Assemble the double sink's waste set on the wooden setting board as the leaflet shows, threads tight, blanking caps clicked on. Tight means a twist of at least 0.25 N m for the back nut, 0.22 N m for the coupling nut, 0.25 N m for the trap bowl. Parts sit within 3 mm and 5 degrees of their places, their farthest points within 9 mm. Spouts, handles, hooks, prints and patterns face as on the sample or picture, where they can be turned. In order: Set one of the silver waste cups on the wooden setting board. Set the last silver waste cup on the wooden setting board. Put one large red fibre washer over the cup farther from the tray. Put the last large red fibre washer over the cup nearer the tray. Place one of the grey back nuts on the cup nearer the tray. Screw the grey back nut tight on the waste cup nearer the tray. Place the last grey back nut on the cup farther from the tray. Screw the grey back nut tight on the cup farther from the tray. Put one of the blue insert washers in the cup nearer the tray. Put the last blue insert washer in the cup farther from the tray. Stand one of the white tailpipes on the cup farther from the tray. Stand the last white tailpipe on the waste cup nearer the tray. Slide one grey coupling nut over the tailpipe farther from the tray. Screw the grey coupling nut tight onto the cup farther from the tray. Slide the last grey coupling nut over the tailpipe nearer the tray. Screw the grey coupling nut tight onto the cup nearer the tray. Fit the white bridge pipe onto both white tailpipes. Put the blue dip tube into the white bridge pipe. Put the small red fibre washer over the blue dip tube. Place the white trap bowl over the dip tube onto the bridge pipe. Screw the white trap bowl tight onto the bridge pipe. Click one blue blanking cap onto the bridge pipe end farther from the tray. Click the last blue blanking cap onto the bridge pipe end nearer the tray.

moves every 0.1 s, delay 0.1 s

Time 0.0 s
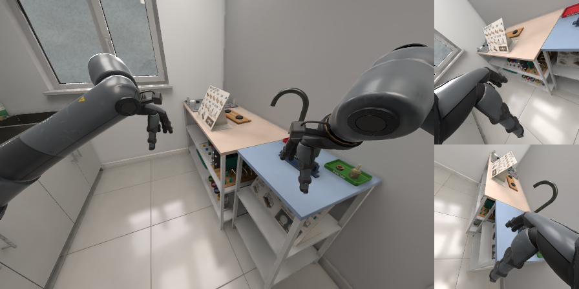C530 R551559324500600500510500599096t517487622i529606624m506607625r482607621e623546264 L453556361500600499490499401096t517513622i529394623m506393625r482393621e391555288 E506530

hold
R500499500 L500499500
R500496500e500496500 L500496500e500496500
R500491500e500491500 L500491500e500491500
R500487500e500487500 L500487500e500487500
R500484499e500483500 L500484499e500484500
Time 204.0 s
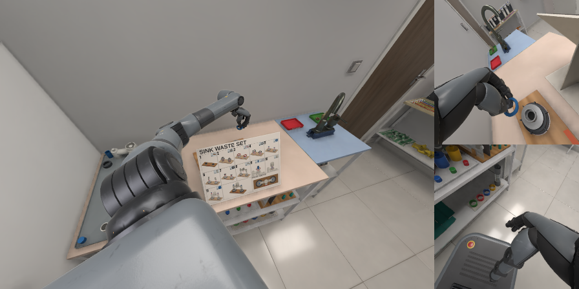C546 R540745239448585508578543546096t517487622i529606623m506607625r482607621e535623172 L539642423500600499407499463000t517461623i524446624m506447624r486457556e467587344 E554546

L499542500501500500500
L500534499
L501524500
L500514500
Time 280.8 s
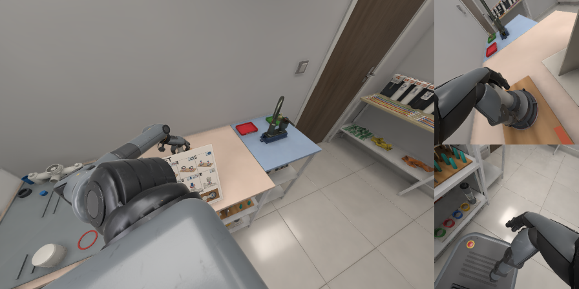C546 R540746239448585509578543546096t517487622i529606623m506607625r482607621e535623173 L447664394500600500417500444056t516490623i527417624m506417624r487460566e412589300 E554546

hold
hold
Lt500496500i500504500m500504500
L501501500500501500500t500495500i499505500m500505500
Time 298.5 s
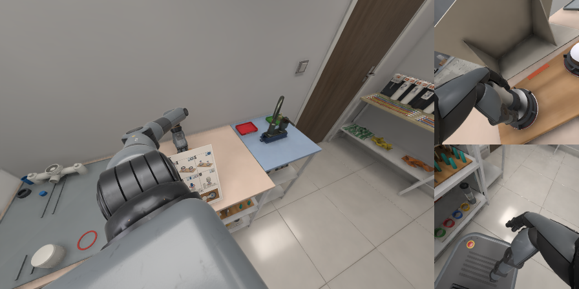C546 R540746239448585508578543546096t517487622i529606623m506607625r482607621e536623172 L447665393499600500433500574055t518489624i527418625m506418624r487459561e434584332 E554546

L501498500500442499500r500500505
L501498500500442499500
L501498500501443500500
L502498501501446500500
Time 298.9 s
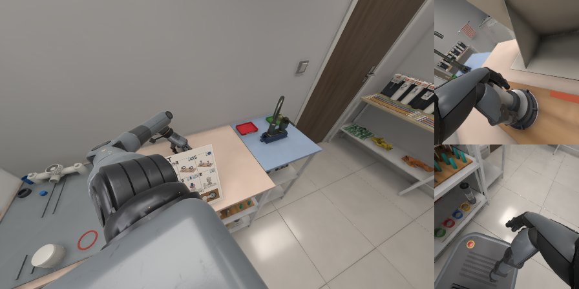C546 R540746239448585508578543546096t517487622i529606623m506607625r482607621e536623172 L447665393499600499400499498056t517489624i527417625m506417624r487460566e416585313 E554546

L502498501501451499500e475488464
L502499501501469499500
L502500500501489499500
hold
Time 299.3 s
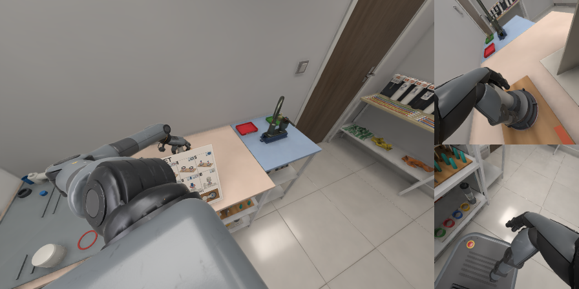C546 R540746239448585509578543546096t517487622i529606623m506607625r482607621e536623173 L448664394500600499418499443056t517489624i527417625m506417624r487460566e410581304 E554546

L501500500501500500500
hold
hold
L499500500
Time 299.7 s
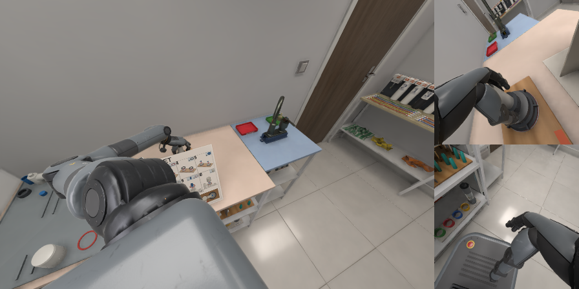C546 R540746239448585508578543546096t517487622i529606623m506607625r482607621e536623173 L448664394500600500418500443056t517490624i527417625m506417624r487460566e410581303 E554546

hold
L500500499t500495500i500505500m500505500
L499500498500501500500
L498500497500503500500t500499500i500505500m500505500
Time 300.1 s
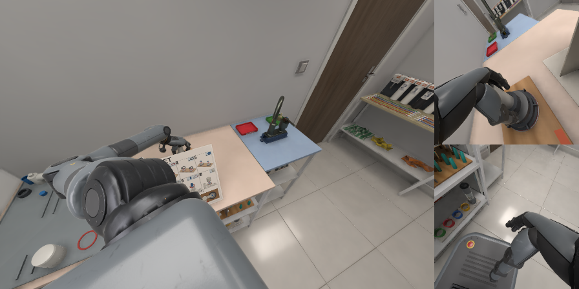C546 R540746239448585508578543546096t517487622i529606623m506607625r482607621e536623172 L448664393500600500418500443052t517488624i527420625m506419625r487460566e409581302 E554546

L499500498500504500500t500499500i500501500m500501500
L499501500500513500500t501489499i500505499m500505499r500500499
L499501500500531501500t502474495i499512498m500512497r500500497
L499501499500545501500t503461488i498519496m500519494
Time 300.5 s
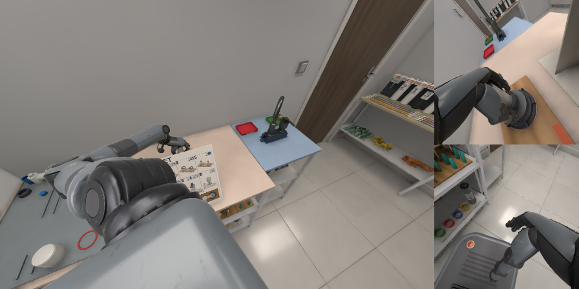C546 R540746239448585509578543546096t517487622i529606623m506607625r482607621e536623173 L447665393500600500410500457043t517483623i526424624m506423624r487460566e412583307 E554546

L499501500500550500500t502467490i499516497m500517495r500500497
L499501500499551500500t502476494i499511498m500513496r500500497
L500502500500551501500t501484497i500506499m500508498
L500502499500550501500t501489498i500504500m500506499r500500497
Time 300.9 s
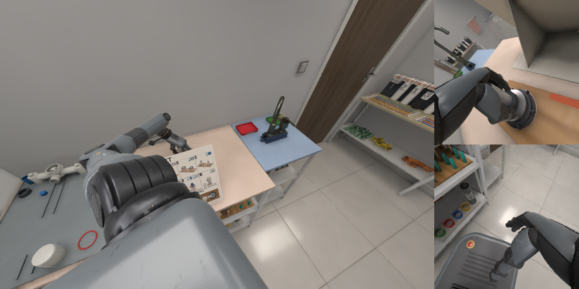C546 R540746239448585508578543546096t517487622i529606623m506607625r482607621e536623173 L447665393500600501404500529041t517482623i526426624m506423624r487460562e425585324 E554546

L500502499500550501500t500492499i500501500m500504500r500500497
L499502500500550501500t500494499i500499500m500502500
L499502500500550501500r500499497
L499502500500550501500t500491499i500501500m500503499
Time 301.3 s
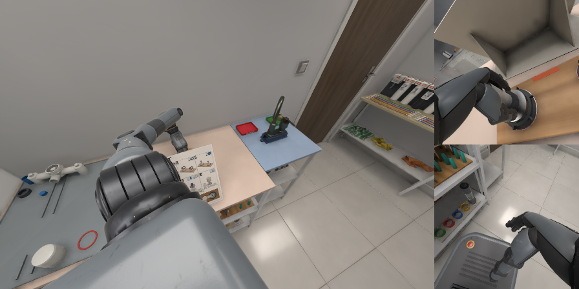C546 R540746239448585508578543546096t517487622i529606623m506607625r482607621e536623173 L446665393502600501449500586043t517484623i526425624m506424624r487459559e439584336 E554546

L499502500500550501500t500485498i500504500m500505499r500499499
L499502499500541501500t500482497i500506499m500507498r500498499
L499502499499522501500
L500502498t500484498m500506499
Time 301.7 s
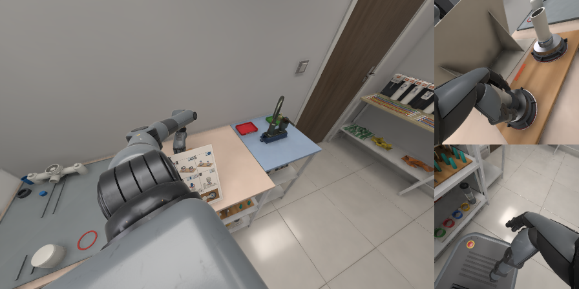C546 R540746239448585508578543546096t517487622i529606623m506607625r482607621e536623172 L446665393502600500510500599042t517484623i526426624m506424624r486458557e442584337 E554546

L500502498500501501500
Lt500485498i500504500
hold
L500500499t500492499i500502500m500503499
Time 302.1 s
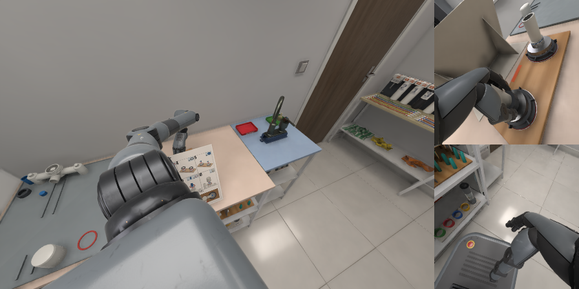C546 R540746239448585508578543546096t517487622i529606623m506607625r482607621e536623173 L446665393502600500512500599042t517484623i526426624m506424624r486457556e442584338 E554546

L501500499500498501500t500499500i500500499m500501500
L501500499500495502500t500501500i500499500m500499500
L501500498500490501500t500502500i500499500m500499500
L501500499500478501500t500502500i500498500m500498500
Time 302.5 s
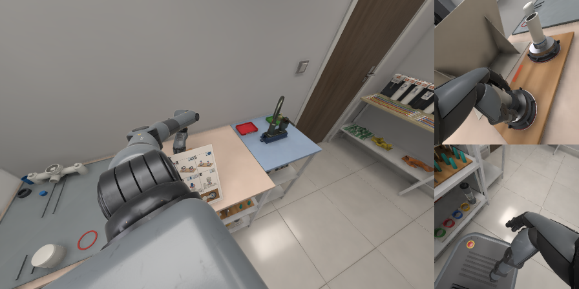C546 R540746239448585508578543546096t517487622i529606623m506607625r482607621e536623173 L446665393500600500505500600046t517486623i526425624m506423624r486457556e442584338 E554546

L500500499500460500500t500502500i500497500m500497500
L500500499500447500500t500504500i501494500m500495500r500501503
L499500499500442500500t500503500i501494500r500501505
L500499499500442499500t500502500r500501505
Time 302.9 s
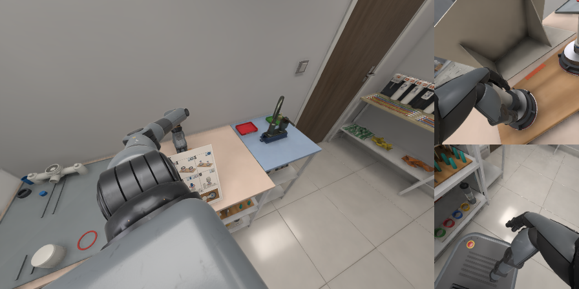C546 R540746239448585508578543546096t517487622i529606623m506607625r482607621e536623172 L446665393499600500438499579054t517489623i527419624m506418624r487458559e437585333 E554546

L501499499500443499500r500501505e458501464
L501498499500442499500r500501505
L502498500500442499500r500501504
L501498500501443499500r500501503
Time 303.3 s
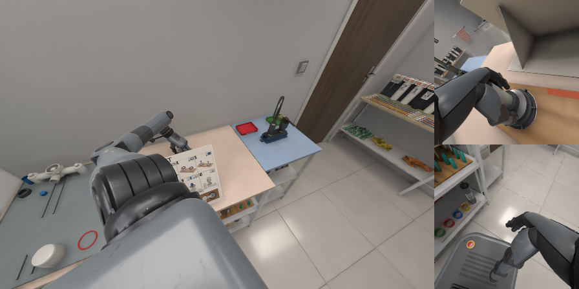C546 R540746239448585508578543546096t517487622i529606623m506607625r482607621e536623173 L447665393499600499400499504056t516490623i527418624m506418624r487459565e420586316 E554546

L501498500501445500500
L501499500501452500500e477493462
L502498500501473499500
hold
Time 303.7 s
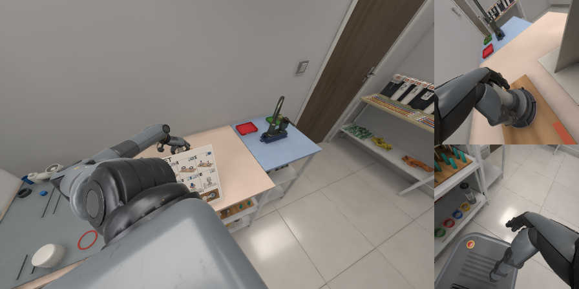C546 R540746239448585509578543546096t517487622i529606623m506607625r482607621e536623173 L447664393500600499417499444056t516490623i527418624m506418624r487460566e411585301 E554546

hold
hold
hold
Lt500498500i500501500m500501500
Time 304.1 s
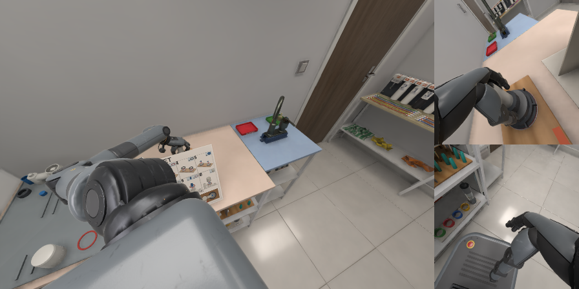C546 R540746239448585508578543546096t517487622i529606623m506607625r482607621e536623172 L447664393500600500418500443056t516490623i527418624m506418624r487460566e410585300 E554546

Lt500494500i499505500m500505500
L501500500500502500500
L500500501500503500500t500495500i500505500m500505500
L500500501500505500500t500496500i500504500m500504500
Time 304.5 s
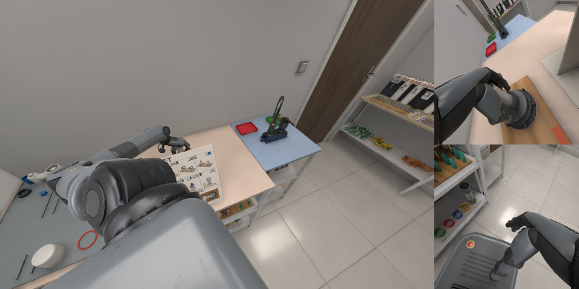C546 R540746239448585508578543546096t517487622i529606623m506607625r482607621e536623173 L447664393500600500416500445047t517485623i526422624m506422624r487460566e411585301 E554546

L499501500500518500500t501489499i500504500m500504499r500500499
L499502499500536500500t502473494i499511498m500511497r500500497
L499503500500547500500t503462488i499517496m500518494
L499503500500550500500t503468491i499516497m500517495r500500497
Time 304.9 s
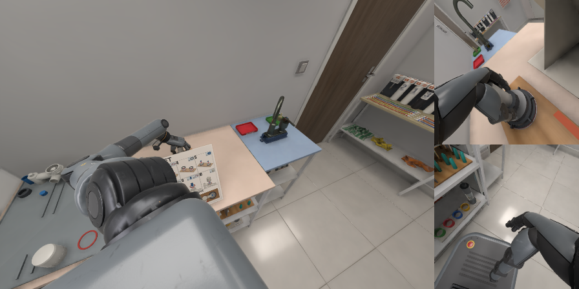C546 R540746239448585509578543546096t517487622i529606623m506607625r482607621e536623173 L447665393500600500401500488041t517482623i526425624m506423624r487460564e417586312 E554546

L499503500500550500500t502471492r500500497
L499503500500551501500t502476494i499512498m500514497
L499503500500550501500t501481496i499509499m500511498r500500497
L499503500500550501500t501486498i500506500m500507499r500500497
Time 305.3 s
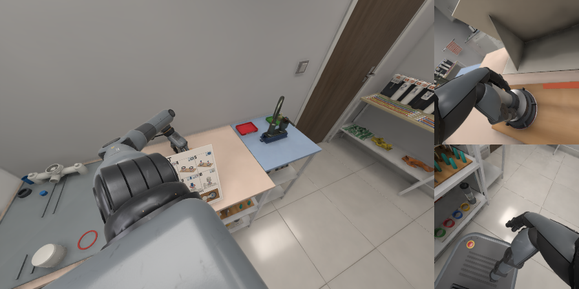C546 R540746239448585509578543546096t517487622i529606623m506607625r482607621e536623173 L446665393501600501419500558041t517483623i526426624m506424624r487460561e431585329 E554546

L499503501500550501500t501490499i500504500m500505500
L499503501500550501500t500492500i500502500m500504500r500499497
L499503501500551501500t500494500m500503500
L499503501501550502500t500494499r500498499
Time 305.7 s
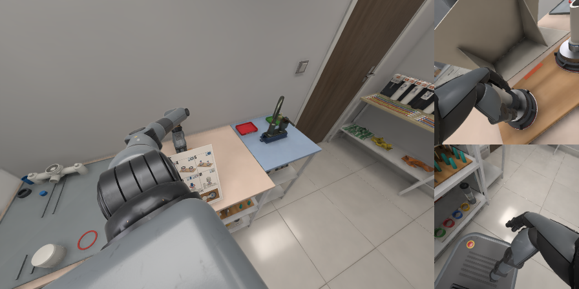C546 R540746239448585508578543546096t517487622i529606623m506607625r482607621e535623173 L446665393502600500480500598043t517484624i526425625m506424625r487459557e443585338 E554546

L499503501501535502500t500493499m500504499
L499503500500516501500t500492499
Lt500489499i500504500m500506499
Lt500487498i500505499
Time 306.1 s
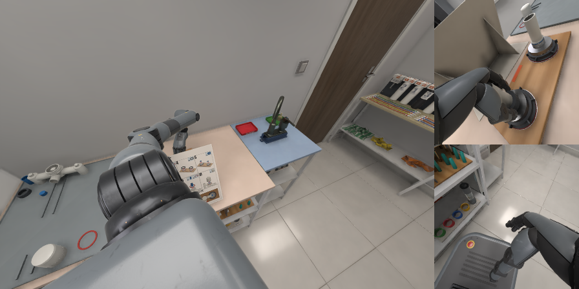C546 R540746239448585509578543546096t517487622i529606623m506607625r482607621e535623173 L446665394501600500513500599043t517484624i526425625m506424624r486458557e443585338 E554546

L500500500500500500500t500488498i500504499r500500499
L500500500500499500500t500495500i500502500m500503500
L500500499501498501500t500501500i500499500m500500499r500500501
L501500498501493502500t500502500i500499500m500499500r500500501e496494501
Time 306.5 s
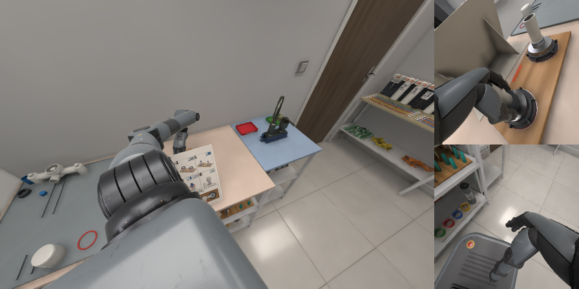C546 R540746239448585508578543546096t517487622i529606623m506607625r482607621e536623172 L446665393501600500511500599044t517485624i526425625m506423625r486458557e443584337 E554546

L500500498500487501500t500502500i500498500m500498500
L500500499500473500500t500501500i500497500m500497500
L500500499500455500500t501503500i500496500m500496500
L500500499500445500500t501504500i501494500m500496500r500501504
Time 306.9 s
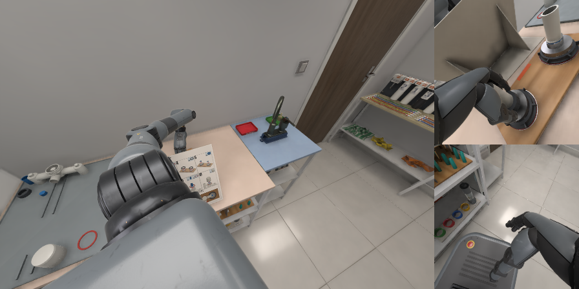C546 R539746239448585508578543546096t517487622i529606623m506607625r482607621e535623172 L446665393500600500470500595050t516487624i526422625m506420625r486457558e441584337 E554546

L501500499500443499500t500502500m500497500r500502506
L501500499500443499500r500502507
L501499499500442499500r500501505
L501498499500442499500
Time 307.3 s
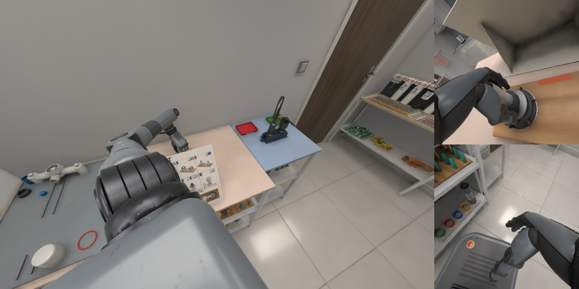C546 R540746239448585508578543546096t517487622i529606623m506607625r482607621e536623172 L447665393499600500409500540056t517490624i527417625m506417625r487460565e427585325 E554546

L501498500500442499500r500500502e459497451
L501499500501444500500
L501499500501447500500
L502498500501459499500
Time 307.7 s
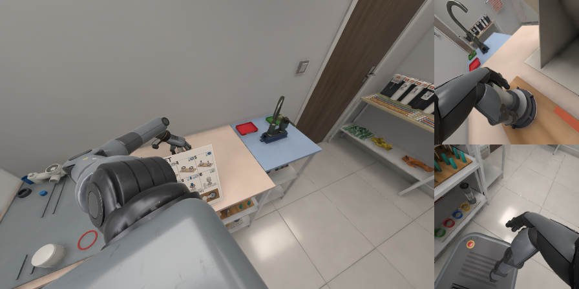C546 R540746239448585508578543546096t517487622i529606623m506607625r482607621e536623173 L447665393499600499409498459056t517489624i527417625m506417625r487460567e412582306 E554546

L503499500501480498500
L502500500501495499500
hold
hold
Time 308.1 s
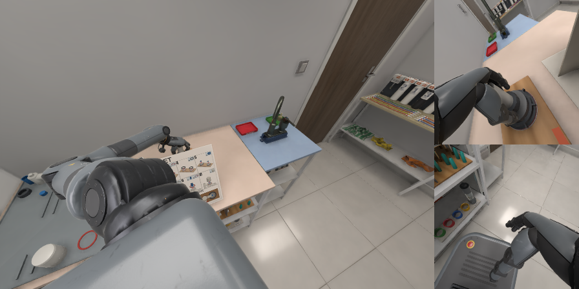C546 R540746239448585508578543546096t517487622i529606623m506607625r482607621e536623172 L447664393500600500418500443056t517489624i527417625m506417625r487460567e409581302 E554546

hold
Lt500498500i500502500m500502500
L500501500t500495500i500505500m500505500
L500502501500502500500
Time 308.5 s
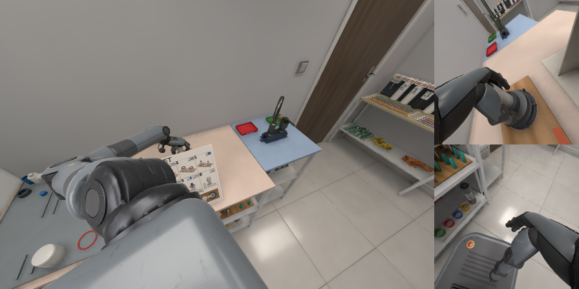C546 R540746239448585508578543546096t517487622i529606623m506607625r482607621e536623173 L447664393500600500418500443052t517488624i527419625m506419625r487460567e409582302 E554546

L500502501500504500500t500496500i500505500m500505500
L500501501500507500500t500501500i500504500m500504500
L500500500500522501500t501492499i500504500m500504499r500500499
L499501500500539501500t502477495i499509498m500509497r500500497
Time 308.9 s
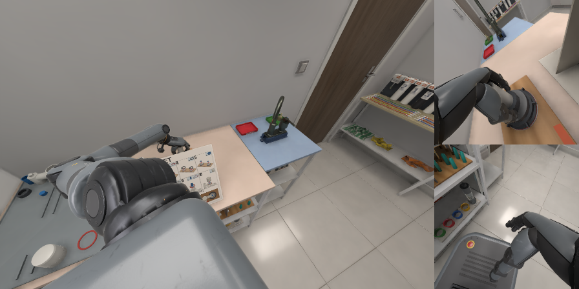C546 R540746239448585509578543546096t517487622i529606623m506607625r482607621e536623173 L447665393500600500409500458045t517486624i526424625m506424625r487460567e412583306 E554546

L499502500500549500500t503465491i499515497m500515495
L499502500500551500500t502470493i499514497m500513496r500500497
L499503500500551500500t501473494m500514497r500500497
L499503500500548500500t500478495i499511498m500511497r500500497
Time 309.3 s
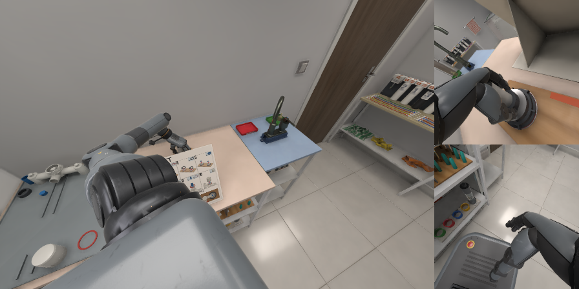C546 R540746239448585509578543546096t517487622i529606623m506607625r482607621e536623173 L447665393501600501404500530041t518482623i526425624m506424624r487460563e424585323 E554546

L499502500500532501500t499482497i499509499m500509498r500500497
L499502500499513501500t498486498i500507500m500507499r500500497
Lt498488498i500506499m500506499
Lt497490498i500505499m500505499r500499498
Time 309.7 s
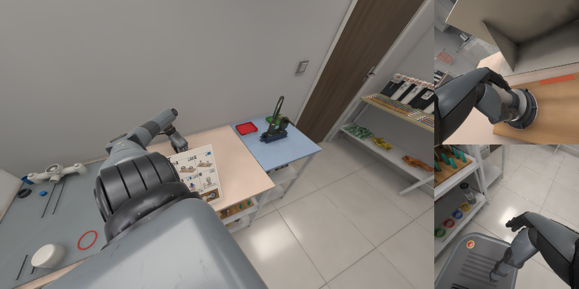C546 R540746239448585508578543546096t517487622i529606623m506607625r482607621e536623173 L447665393501600500417501555042t518483624i526425625m506424624r487460559e431585329 E554546

Lt498489499i500506499m500507499
L500504500t500475494i499513497m500513496r500498500
L500506500t502459486i498521495m500521493r500499500
L500507500t503454482i498524493m500523491r500499499
